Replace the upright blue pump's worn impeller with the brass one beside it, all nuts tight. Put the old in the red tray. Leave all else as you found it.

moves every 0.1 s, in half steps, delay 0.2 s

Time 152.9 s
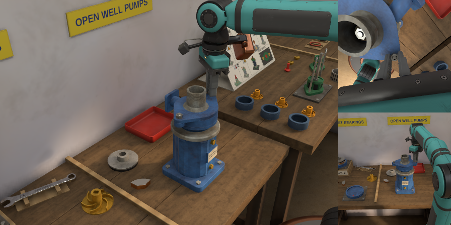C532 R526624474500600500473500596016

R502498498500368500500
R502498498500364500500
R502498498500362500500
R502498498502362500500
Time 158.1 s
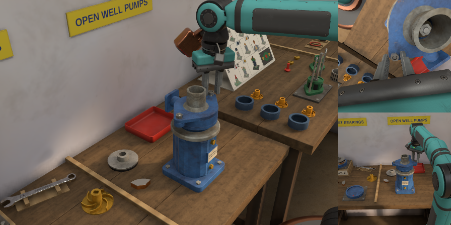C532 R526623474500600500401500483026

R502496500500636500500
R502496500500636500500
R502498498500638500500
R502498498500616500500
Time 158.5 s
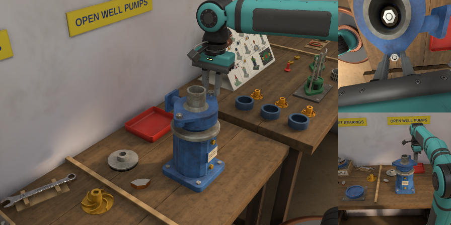C532 R526623474500600500421500561026

R502498498500572500500
R502498500500532500474
hold
hold
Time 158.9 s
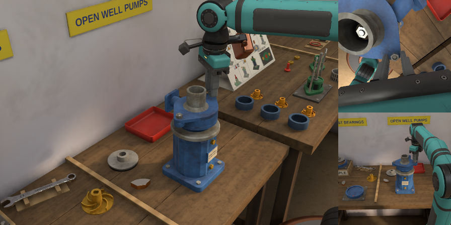C532 R526623474499600500471499596022

hold
R502498498500478500500
R502498498500438500500
R502498498500398500500
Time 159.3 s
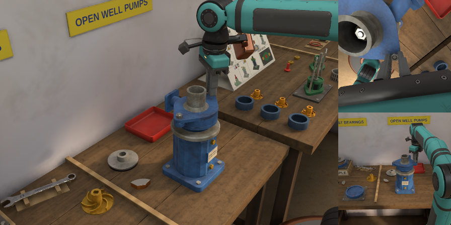C532 R526623474499600500473500596016

R502498498500376500500
R502498498500370500500
R502498498500368500500
R502496498500368500500
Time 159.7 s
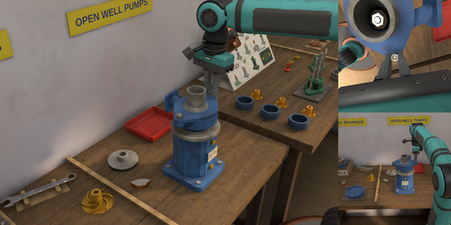C532 R526623474499600500423500564016

R502496498500368500500
R502496498502368500500
R502496498502368500500
R502496498500368500500
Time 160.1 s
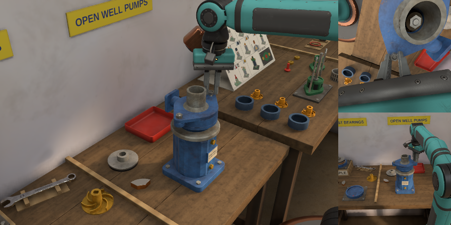C532 R526623474500600500400500490016

R502496498500368500500
R502496498500368500500
R502496498500368500500
R502496498500368500500
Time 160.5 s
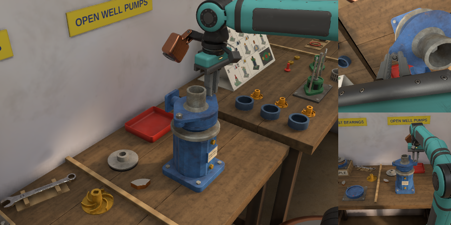C532 R526623474500600500438500422016

R502496498500368500500
R502496498500368500500
R502494498500368500500
R502494498500368500500
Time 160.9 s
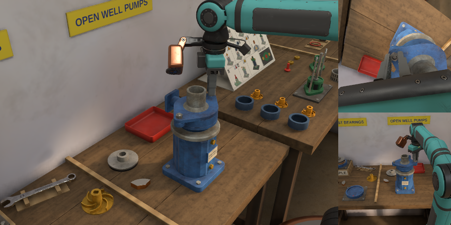C532 R526623474500600500513500401016

R502494498500368500500
R502494498500368500500
R502494498500368500500
R502494498500368500500
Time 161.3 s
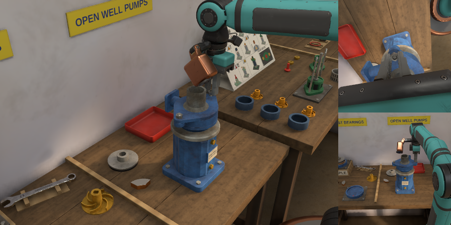C532 R526623474500600500580500440016

R502494498500384500500
R502494498500424500500
hold
hold
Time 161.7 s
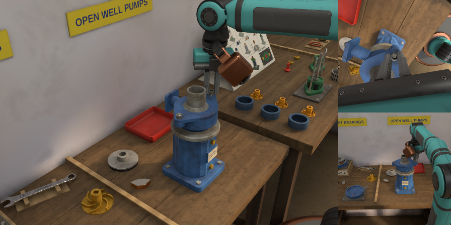C532 R526623474499600500600501504016

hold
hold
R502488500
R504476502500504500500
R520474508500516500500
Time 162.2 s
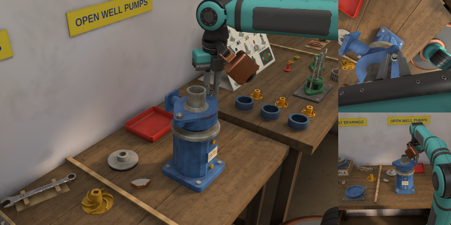C532 R526622474500600500598500519016

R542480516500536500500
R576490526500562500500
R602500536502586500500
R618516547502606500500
